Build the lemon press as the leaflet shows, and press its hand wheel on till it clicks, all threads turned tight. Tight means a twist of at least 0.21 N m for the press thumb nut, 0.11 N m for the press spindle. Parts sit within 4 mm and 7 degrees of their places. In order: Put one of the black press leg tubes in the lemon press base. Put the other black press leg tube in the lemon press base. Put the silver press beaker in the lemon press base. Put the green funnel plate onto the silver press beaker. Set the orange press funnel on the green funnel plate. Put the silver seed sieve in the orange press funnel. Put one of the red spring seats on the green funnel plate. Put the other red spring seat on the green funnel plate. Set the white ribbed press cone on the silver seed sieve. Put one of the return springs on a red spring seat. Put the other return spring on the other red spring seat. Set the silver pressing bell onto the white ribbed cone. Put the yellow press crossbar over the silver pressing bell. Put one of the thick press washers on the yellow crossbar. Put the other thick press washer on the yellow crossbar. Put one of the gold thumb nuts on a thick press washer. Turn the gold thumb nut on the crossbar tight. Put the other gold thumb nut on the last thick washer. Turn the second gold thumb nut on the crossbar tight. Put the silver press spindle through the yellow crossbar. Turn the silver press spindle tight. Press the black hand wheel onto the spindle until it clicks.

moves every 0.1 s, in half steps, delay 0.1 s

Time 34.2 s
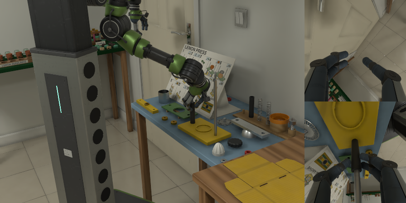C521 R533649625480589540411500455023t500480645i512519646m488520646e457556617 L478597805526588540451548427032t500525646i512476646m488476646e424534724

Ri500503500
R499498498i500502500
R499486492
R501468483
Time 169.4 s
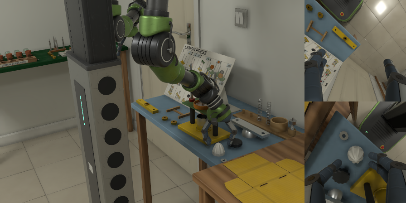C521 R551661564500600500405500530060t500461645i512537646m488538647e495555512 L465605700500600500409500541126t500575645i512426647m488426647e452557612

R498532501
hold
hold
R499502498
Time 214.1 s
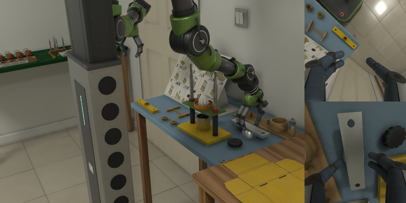C521 R589663598491599495412490453058t500462645i512537646m488537647e524558546 L465605700500600500409500541049t500533645i512468646m488468646e452557612

hold
hold
hold
Rt500508500i500492500m500492500
Rt500512500i500488500m500488500
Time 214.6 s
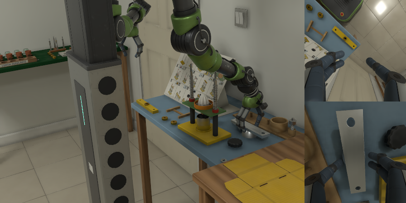C521 R589665599491600495412490453058t500462645i512537646m488537647e525557547 L465605700500600500409500541049t500533645i512468646m488468646e452557612

Rt500512500i500488500m500488500
Ri500493500m500493500
Rt500506498i500496499m500496499
Rt500516494i500489497m500488496
Rt500525489i500481494m500480493
Rt500525490
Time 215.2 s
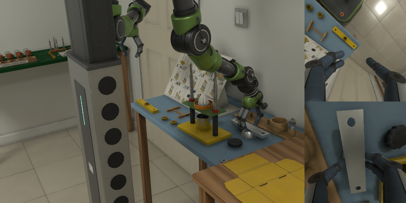C521 R589665599491600495412490453039t500472646i512527647m488527647e525557547 L465605700500600500409500541049t500533645i512468646m488468646e452557612

R500494500t500526490i500479493m500478493
R500486500t500525491
R499472498
R499454498
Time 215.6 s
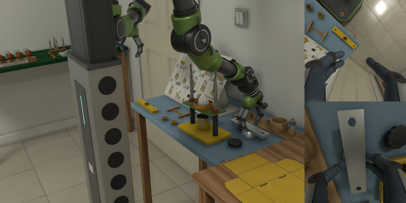C521 R589665599491600495412490453036t500474644i512527646m488527647e524557547 L465605700500600500409500541049t500533645i512468646m488468646e452557612

R497442499
R498436501
R497448499
R500466500
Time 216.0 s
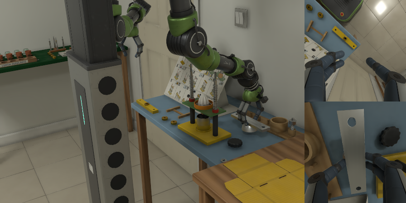C521 R589657598491600495412490453036t500474644i512527646m488527647e520558543 L465605700500600500409500541049t500533645i512468646m488468646e452557612

R499484498
hold
hold
hold
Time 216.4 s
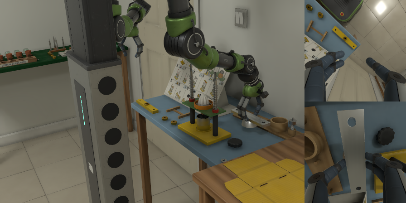C521 R589653598491600495412490453036t500474644i512527646m488527647e519559542 L465605700500600500409500541049t500533645i512468646m488468646e452557612

R494490502
R489480504
R478464511
R468448517500498500500
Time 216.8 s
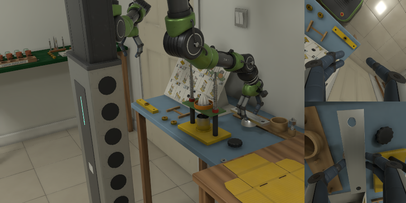C521 R588652599491600495412490453036t500474644i512527646m488527647e518559542 L465605700500600500409500541049t500533645i512468646m488468646e452557612

R451426524
R438404530
R428388536
R424380537
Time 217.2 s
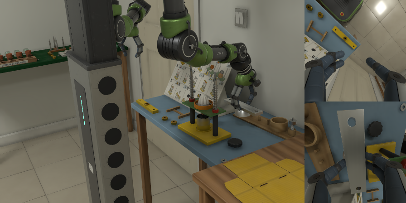C521 R581640603492600495413490453036t500474644i512527646m488527647e513559538 L465605700499600500409500541049t500533645i512468646m488468646e452557612

R423378535498498501500
R424374533
R427372528
R430370523501498502500
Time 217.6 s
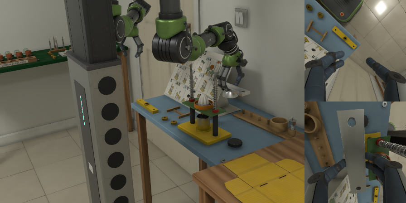C521 R569620609492600494413490452036t500474644i512527646m488527647e509559533 L465605700500600500409500541049t500533645i512468646m488468646e452557612

R430370516
R426372511501496504500
R413386497
R397406481
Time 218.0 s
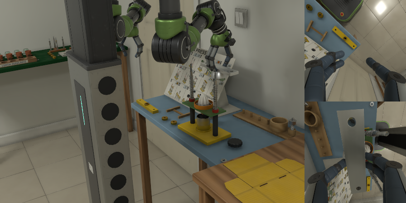C521 R557600612492600495414490451036t500474644i512527646m488527647e508559531 L465605700499600500409500541049t500533645i512468646m488468646e452557612

R385438464501496502500
R382466454500496500500
R409500460
R443522474
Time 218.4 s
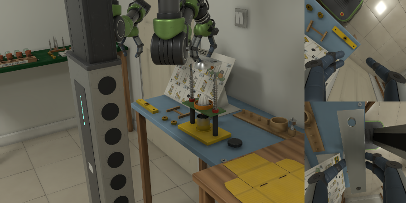C521 R540590607492600495415490449036t500474644i512527646m488527647e506559523 L465605700500600500409500541049t500533645i512468646m488468646e452557612

R475524487
R491516497
hold
hold
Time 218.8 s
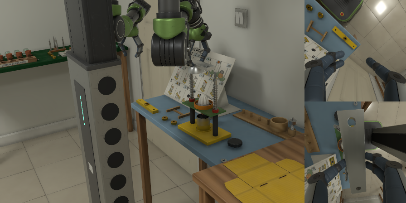C521 R535594605492600495415490449036t500474644i512527646m488527647e506558517 L465605700500600500409500541049t500533645i512468646m488468646e452557612

hold
R499498498
R507500502
R522502510
R535504518498498501500
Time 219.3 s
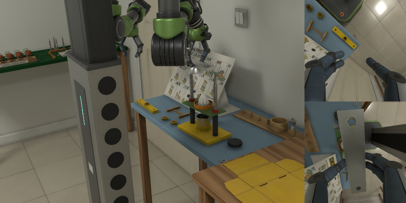C521 R535594605491599495415490449036t500474644i512527646m488527647e506558517 L465605700500600500409500541049t500533645i512468646m488468646e452557612

R543504524
R538506521
R525512513500500500500
R510522505
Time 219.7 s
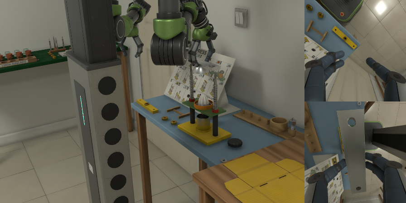C521 R541595608491599494415489448036t500474644i512527646m488527647e506558523 L465605700500600500409500541049t500533645i512468646m488468646e452557612

R500534500
R497542499t500524492i500478493
R497548497
R499540498
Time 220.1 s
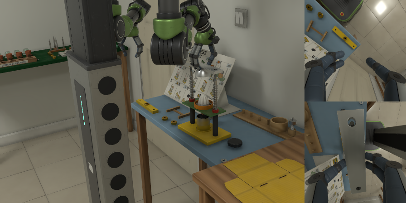C521 R543600609491599494415489448036t500474644i512527646m488527647e506558523 L465605700500600500409500541049t500533645i512468646m488468646e452557612

R499526498
hold
hold
hold
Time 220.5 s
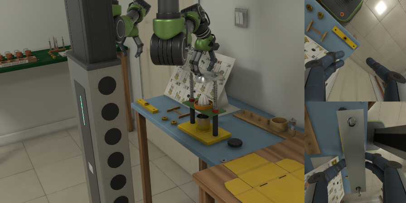C521 R543606609491599494415489448036t500473645i512526646m488526646e506558522 L465605700500600500409500541049t500533645i512468646m488468646e452557612

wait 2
R497498499
R497500499
R497504499
R497508499
R497510499
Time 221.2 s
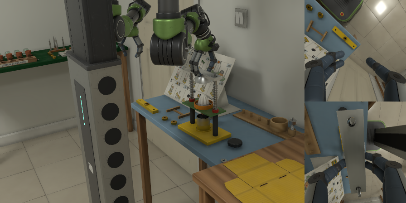C521 R542606609491599494415489448036t500473645i512526646m488526646e506558522 L465605700500600500409500541049t500533645i512468646m488468646e452557612

R499512498
R499512498
R499512498
R499510498
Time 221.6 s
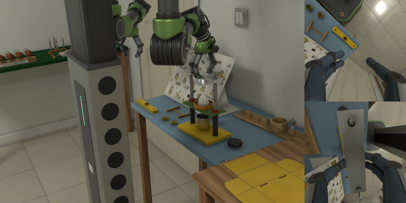C521 R542608609491599494415489448036t500473645i512526646m488526646e506558522 L465605700500600500409500541049t500533645i512468646m488468646e452557612

R499510498
R499510498
R497510499
hold
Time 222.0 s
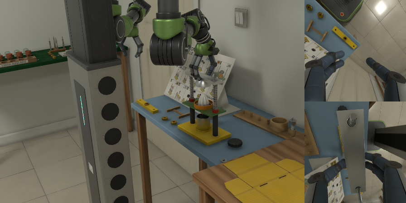C521 R542610609491599494415489448036t500473645i512526646m488526646e506558521 L465605700500600500409500541049t500533645i512468646m488468646e452557612

hold
R499498498
hold
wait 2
Rt500519494i500484495m500483495 L503514495500492500500
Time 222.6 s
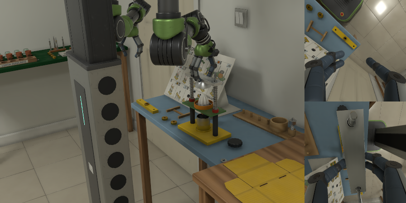C521 R542611609491599494415489448036t500473645i512526646m488526646e506558521 L465605700500600500409500541049t500533645i512468646m488468646e452557612

Rt500506499i500494499m500494499 L508532493500482500500
Rt500499500i500501500m500501500 L515556489500470500500
R499496498t500498500i500502500m500502500 L521574487500462500500
R499484498t500497500i500503500m500503500 L524584484500456500500
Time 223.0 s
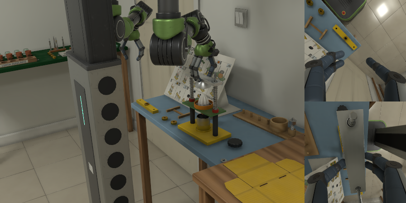C521 R542611609491599494415489448040t500471645i512528647m488528647e506558521 L467610699500600500405500532049t500533645i512468646m488468646e452557613

R499468498t500497500i500504500m500504500 L526588483500452500500
R497438499t500494500i500506500m500506500 L526588483500452500500
R495416491 L526588483500450500500
R483426461503498497500 L526588483500452500500
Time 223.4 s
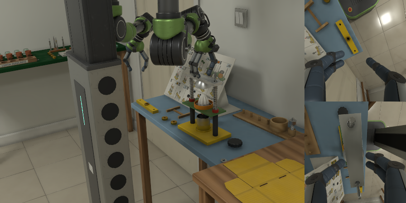C521 R542605609491599494415489448049t500467645i512532647m488532647e506558521 L471625696499600500400499506049t500533645i512468646m488468646e452558617

R468456422504496494500 L526590483499450498500
R456486390506494492500 L526590483499452498500
R455502374506494492500 L525590481502452499500
R464512369506494492500 L525586481500452500500
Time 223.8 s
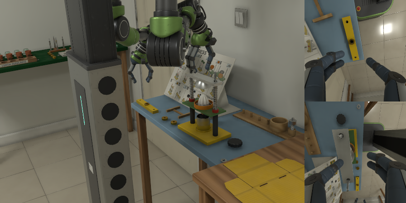C521 R539598600494600496416492447053t500465645i512534647m488534647e503556511 L475638695500600500402500483049t500533645i512468646m488468646e455559623

R476520367506494494500 L524584484500454500500
R490526371504494494500 L519580488500464500500
R497530379504496494500 L512574492500476500500
R499526399 L505552496
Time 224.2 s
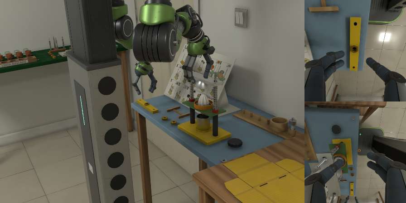C521 R534601577498600500418498443053t500464645i512535647m488534647e496545487 L479653692499600500410499457049t500533645i512468646m488468646e459559631

R501520424
R500510454
hold
hold
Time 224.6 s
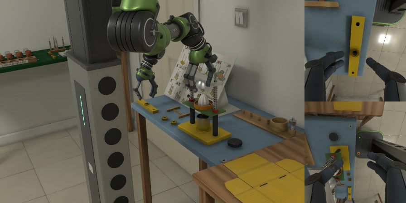C521 R534604565500600501418500443053t500464645i512535647m488534647e483536479 L480658691499600500411499454049t500533645i512468646m488468646e460559634

hold
hold
hold
hold
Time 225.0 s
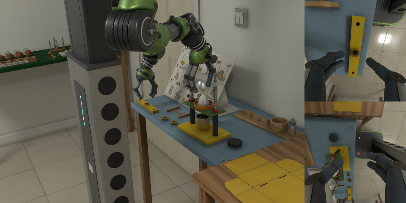C521 R535604564500600500418500443053t500464645i512535647m488534647e481535479 L480658691500600500411499454049t500533645i512468646m488468646e460559634

R500500500
hold
hold
hold
Rt500497501i500502501m500503501
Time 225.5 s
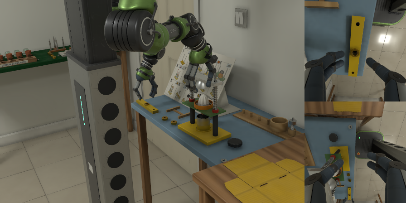C521 R535604565500600500418500443053t500464645i512535647m488534647e481535479 L480658691500600500411500454049t500533645i512468646m488468646e460559634

Rt500488503i500512502m500512502
Rt500475503i500525502m500525502
Rt500468500i500530500m500533499
Rt500472498i500529498m500527498
Rt500483497m500517497
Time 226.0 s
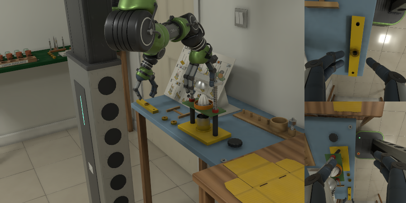C521 R535604565500600500418500443086t500448649i512551649m488551649e481535479 L480658691500600500411500454049t500533645i512468646m488468646e460559634

Ri500509498
hold
hold
Rm500501500 L500516500
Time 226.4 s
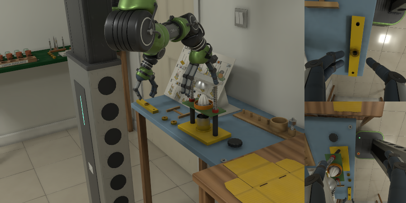C521 R535604565500600500418500443126t500425646i512574647m488573647e481535479 L480658691500600500411500454049t500533645i512468646m488468646e460559634

L502534499
L502550499
L503556501501500497500
L500552500
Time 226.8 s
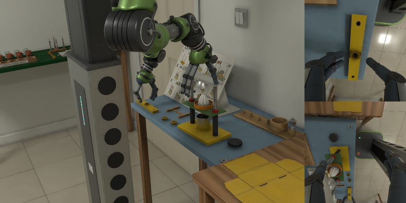C521 R535604564500600500418500443126t500425646i512574647m488574647e481535479 L480664691500600500411499454049t500533645i512468646m488468646e462559636

L500542500
hold
L500512500
hold
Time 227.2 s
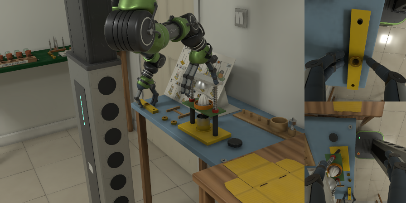C521 R535604565500600500418500443126t500425646i512574647m488574647e481535479 L480670691501600500411501454049t500533645i512468646m488468646e464559641

hold
hold
Rt500504500i500496500m500496500 Lt500496500i500504500m500504500
Rt500512500i500488500m500488500 Lt500489500i500512500m500511500
Ri500488500m500488500 Lt500489500m500511500
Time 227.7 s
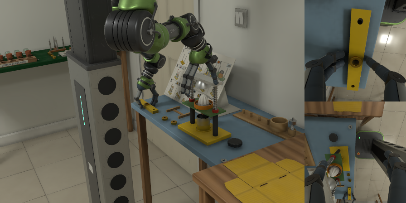C521 R535604565500600500418500443126t500428646i512571647m488572647e481535479 L480670691501600500411501454046t500532645i512469646m488469646e464559642

Rt500510500i500489500m500489500 Lt500489500i500512500m500511500
Rt500510500i500489500m500489500 Lt500497499i500502499m500502499
Rt500511500i500489500m500489500 Lt500487495i500509497m500508497
Rt500510500i500489500m500489500 Lt500474488i500519492m500518493
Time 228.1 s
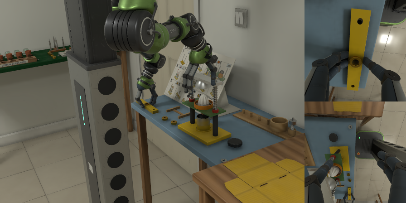C521 R535604565500600500418500443098t500442646i512556647m488556647e481535479 L480670691501600500411501454029t500524645i512478647m488478646e464559641

Rt500510499i500489499m500489499 Lt500467482i500526488m500525489
Rt500510497i500489495m500489495 L500498500i500526489
Rt500511493i500488490m500488490 Lt500468483i500528488m500527489
Rt500513486i500487485m500487485 Lt500469484
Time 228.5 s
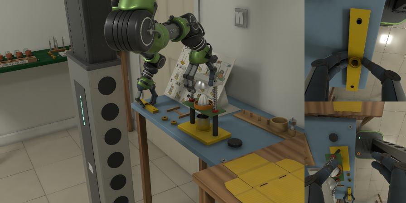C521 R535604565500600500418500443075t500453645i512544646m488544646e481535479 L480671691501600500411501454026t500521643i512479646m488478646e464559642

Rt500512486i500489488m500489488
Rt500511490i500490493m500490493
Rt500501500i500501500m500501500
Rt500507496i500495498m500495498
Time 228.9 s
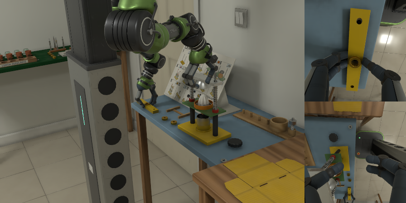C521 R535604565500600500418500443042t500469630i512528631m488528631e481535479 L480671691501600500411501454026t500521643i512479646m488478646e464559641

Rt500503498i500498499m500498499
Rt500511494i500492497m500492497
Rt500502500i500498500m500498500
Rt500505499i500496499m500496499
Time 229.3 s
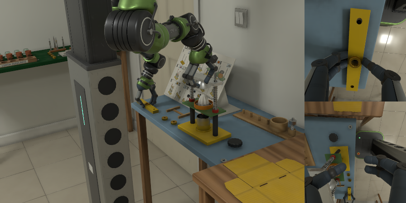C521 R535604565500600500418500443032t500476627i512524630m488524630e481535479 L480671691501600500411501454026t500521643i512479646m488478646e464559641

Rt500497502i500501501m500501501
L500496500
Ri500502501 L500490500
Rt500499501 L500480500
L500462500
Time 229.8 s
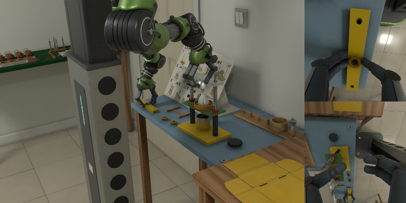C521 R535604565500600500418500443034t500474629i512524630m488524630e481535479 L480670691501600500411501454026t500521643i512479646m488478646e464559641

L499446498
L499434498
L499434498
L500452500
